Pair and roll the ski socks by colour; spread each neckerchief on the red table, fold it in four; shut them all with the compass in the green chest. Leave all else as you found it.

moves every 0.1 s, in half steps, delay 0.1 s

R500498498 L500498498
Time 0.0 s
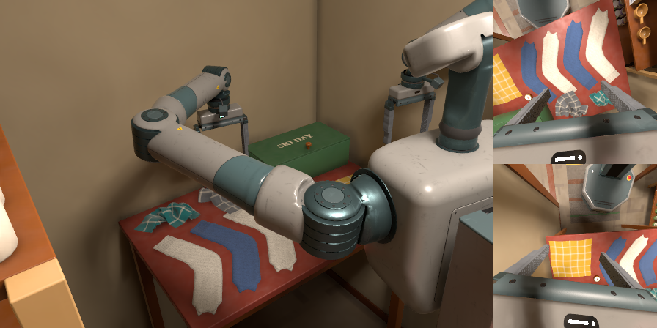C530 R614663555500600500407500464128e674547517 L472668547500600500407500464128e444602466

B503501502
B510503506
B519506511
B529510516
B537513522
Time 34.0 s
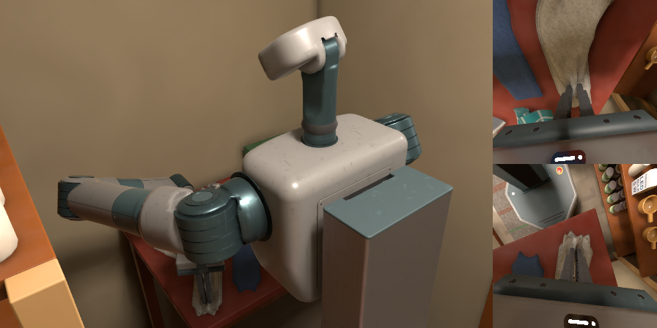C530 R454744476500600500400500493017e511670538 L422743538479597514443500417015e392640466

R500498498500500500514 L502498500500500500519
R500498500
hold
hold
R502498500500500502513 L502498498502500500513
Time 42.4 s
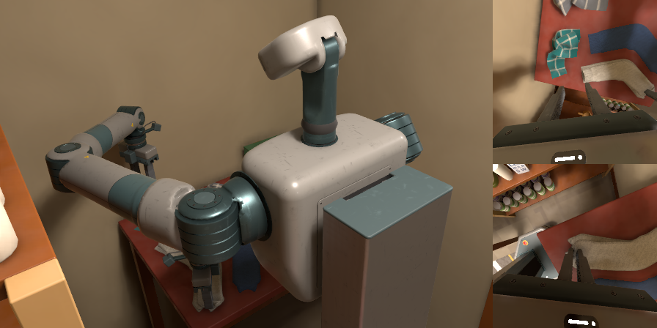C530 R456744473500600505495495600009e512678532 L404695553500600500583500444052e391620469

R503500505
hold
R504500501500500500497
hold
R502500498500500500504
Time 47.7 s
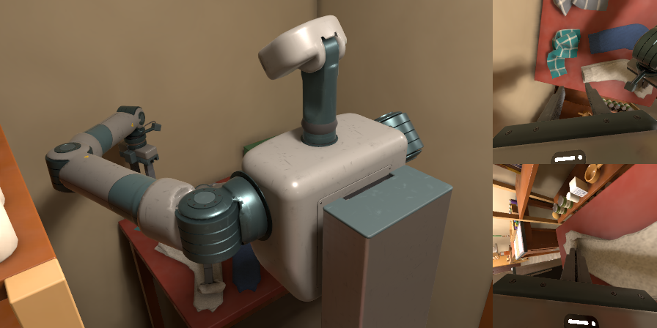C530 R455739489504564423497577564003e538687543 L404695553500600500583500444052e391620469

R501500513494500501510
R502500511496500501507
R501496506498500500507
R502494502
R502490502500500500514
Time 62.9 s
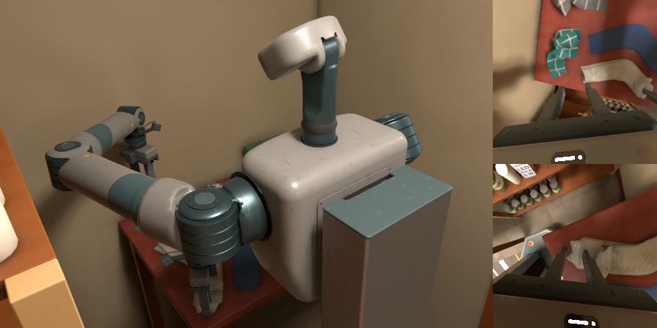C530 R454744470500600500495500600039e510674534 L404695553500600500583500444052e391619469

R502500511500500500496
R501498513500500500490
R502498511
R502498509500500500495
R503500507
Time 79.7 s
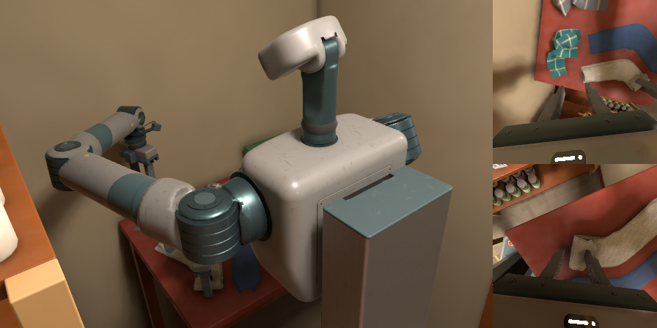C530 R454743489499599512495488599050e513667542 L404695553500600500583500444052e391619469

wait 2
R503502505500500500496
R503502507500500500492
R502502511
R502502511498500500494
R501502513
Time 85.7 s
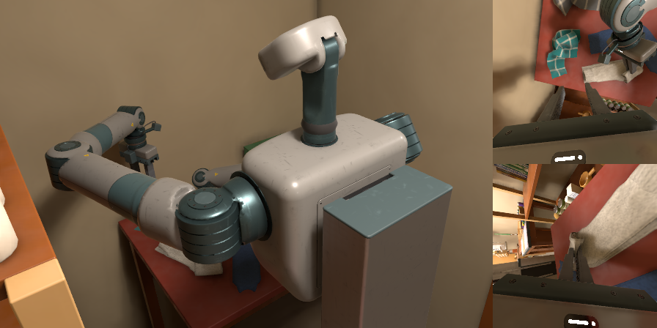C530 R453737514504559419497581559007e531675548 L404695553500600500583500444052e391619469

R502496500500500500519
hold
R502494502
R502494509502500500500
R502492519504500501500
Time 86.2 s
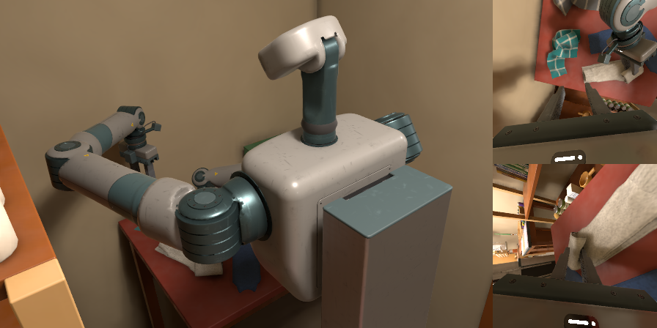C530 R453737515504559419497581559026e530675549 L404695553500600500583500444052e391619469

R501490531510500500500
R500488537514500501504
R500486537518500500500
R502486529522500501505
R502476519526500502500
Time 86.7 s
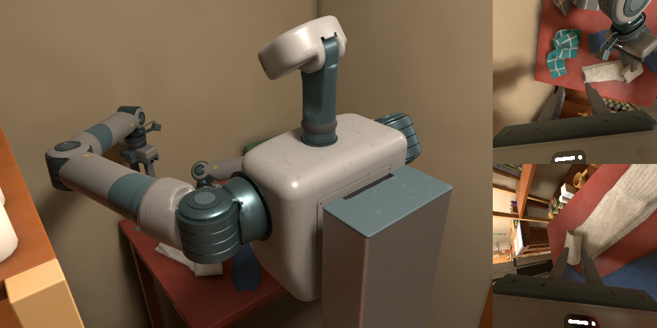C530 R453736521504564423497577564030e531672551 L404695553500600500583500444052e391619469

R505468507532500503507
R506458501536500502500
R505452497542500503508
R505454495545500501500
R504460493545500501506
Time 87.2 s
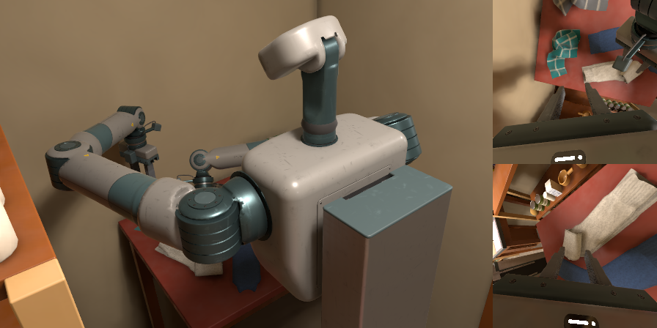C530 R453728523503582443496557582050e536665558 L404695553500600500583500444052e391619469

R505472487545500501500
R505482478542500503505
R505488466545500501500
R505492456543500501505
R505494448543500501500
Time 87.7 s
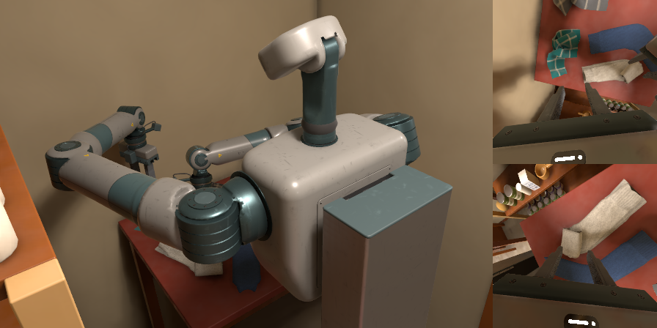C530 R454724519501596472496528596066e535655562 L404695553500600500583500444052e391619469

R503494447540500503504
R502494451534498501500
R503496460528498502500
R502496474518500502500
R503498484
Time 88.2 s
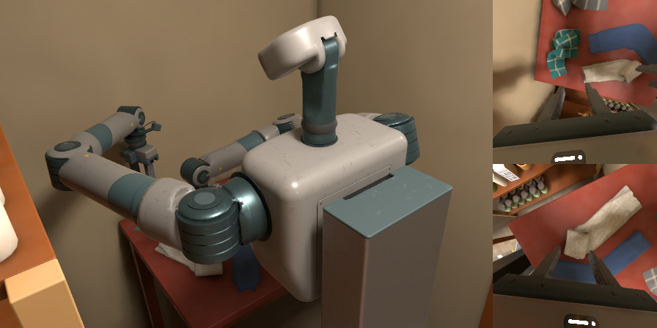C530 R454723510500600498495502600070e525651559 L404695553500600500583500444052e391619469

hold
hold
hold
hold
B502496500
B506485500
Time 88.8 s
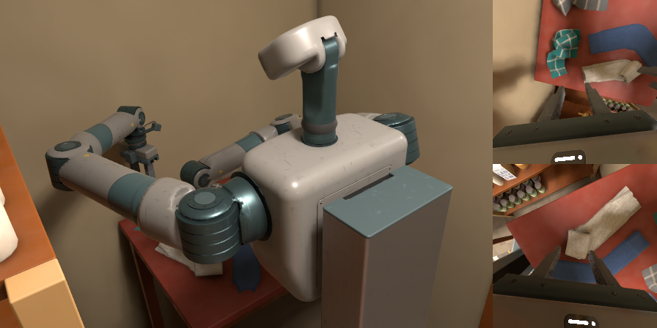C530 R454723509500600500495500600070e523651558 L404695553500600500583500444052e391619469

B512471501
B518458501
B522451501
B522450501
R500498498 B518457501
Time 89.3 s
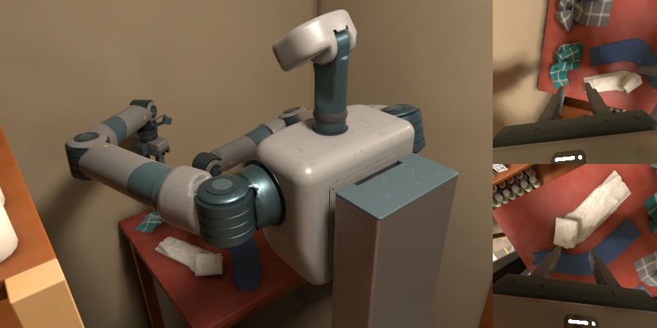C530 R463723523500600500495500600070e533651572 L413695568500600500583500444052e401619484

B513469500
B506485500
hold
hold
hold
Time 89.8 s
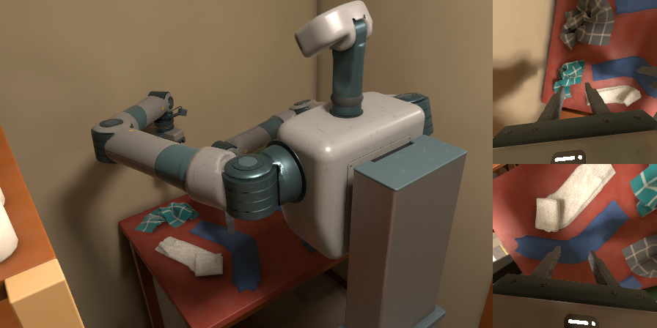C530 R472723535499600500495500600070e540651584 L421695580500600500583500444052e408619495

hold
hold
hold
hold
hold
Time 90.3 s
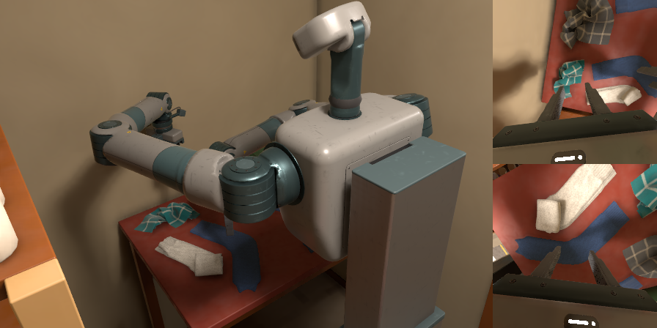C530 R471723535500600500495500600070e540651584 L421696580500600500583500444052e408619495

hold
hold
hold
hold
hold
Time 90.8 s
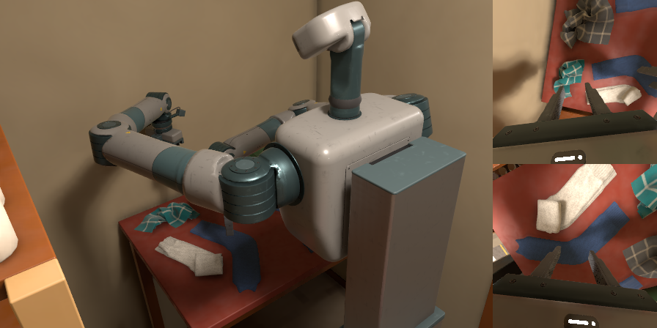C530 R471723535500600500495500600070e540651584 L421695579500600500583500444052e408619495

B499493500
B497480500
B496470501
B496470500
B497482500
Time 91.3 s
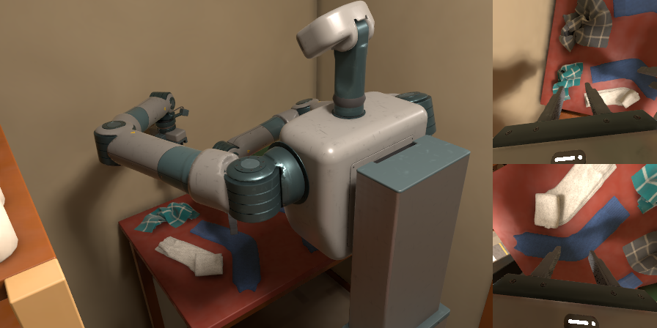C530 R474723536500600500495500600070e546651587 L424696581501600500583500444052e414619498

hold
hold
hold
hold
hold
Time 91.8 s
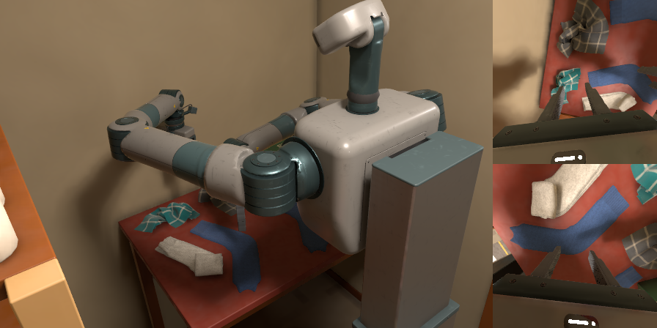C530 R480723539500600500495500600070e550651589 L429696583500600500583500444052e418619499

hold
hold
hold
hold
hold
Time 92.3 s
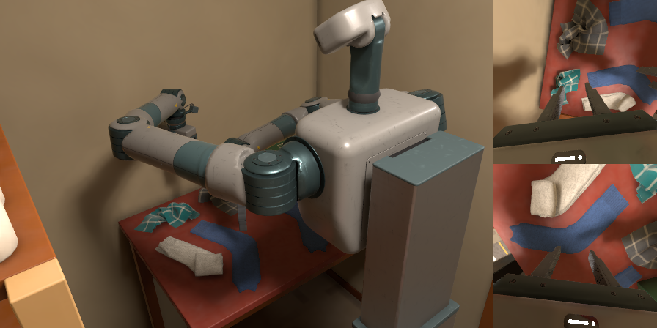C530 R481723540499600500495500600070e550651589 L431695584500600500583500444052e418619500

hold
hold
R512494503500492502500 L507502487500504502500
R519490506500482502497 L509508475500508502500
R527486508499474504500 L512514464498512502500
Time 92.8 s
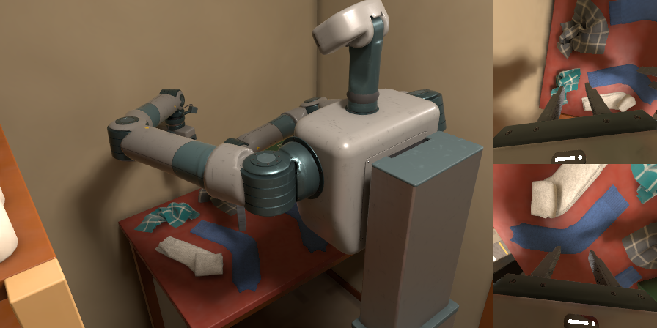C530 R481723540499600500494500600070e550651589 L431695584500600500583500444052e418619499

R530484511499470504500 L515516458498514502500
R534482512499466504500 L516518454498514502500
R536480514499464504500 L516518452497516503500
R538480512499462504500 L517520448497516503500
R540480513499460504496 L520522447497518503500
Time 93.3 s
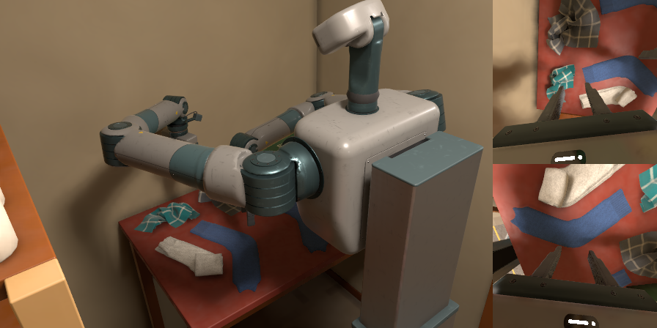C530 R487720542497600499473500596067e557648593 L433699576498600499577501436052e414621494

R542478513497458503500 L521524443498518502500
R544478516497456503500 L521524441497520503500
R546476516497454505500 L519524439497520503500
R546476516497452505497 L520524437497522503500
R548476516497452505500 L520526437497522503500
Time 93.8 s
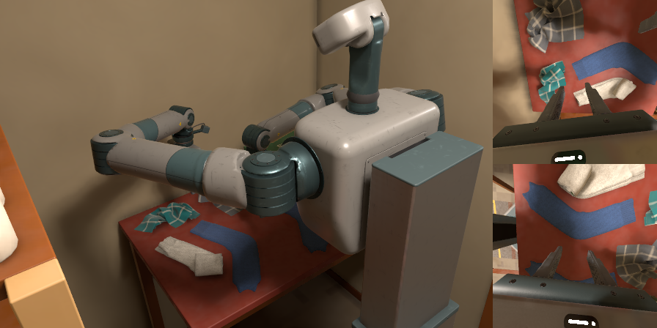C530 R495716545494600496445500584063e566644599 L437704564495600498568502427052e410622487

R546476514495452503500 L520526435497522503500
R546476514495452503500 L520528435497522503500
R546476516495452503497 L523526433497522503500
R548476516495452503500 L523528433499522504500
R546476516495452503500 L523528433499522504500
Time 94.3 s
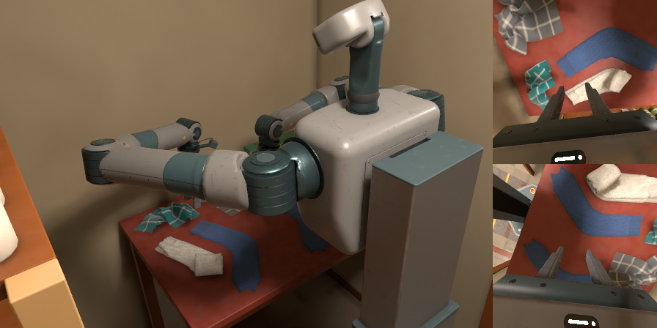C530 R504711549493599491420500560057e578639603 L440710551492600498555502417052e406625480

R546476516495454503500 L521528433499522506500e489510473
R544476514496454501497 L521526433497522505500e491504477
R544478516496456501500 L521526433497522505500
R542478513494458501500 L520526435499522504500
R540478515494460501500e538480506 L520526435499522504500
